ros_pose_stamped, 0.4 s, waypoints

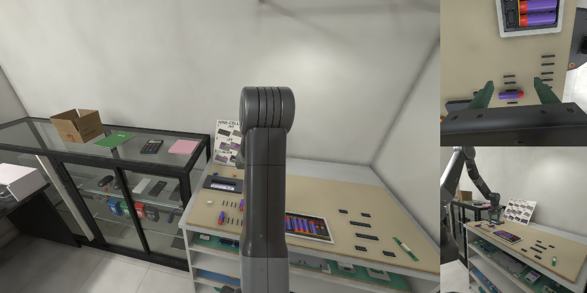R 511 104 925, 0 -1 -100, -98 -17 0, 77. Base. Camera -85 35 1552, 80 33 -50, 38 -93 0
pose: {position: {x: 0.5106, y: 0.1043, z: 0.9255}, orientation: {x: 0.766, y: -0.642, z: 0.000, w: 0.003}}
gripper: {position: 0.0768}
base: {forward: 0.0000, left: 0.0000, turn_left: 0.000}

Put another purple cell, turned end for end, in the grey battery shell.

pose: {position: {x: 0.5132, y: 0.1622, z: 0.9154}, orientation: {x: 0.766, y: -0.642, z: -0.001, w: 0.000}}
base: {forward: -0.0001, left: 0.0001, turn_left: 0.001}
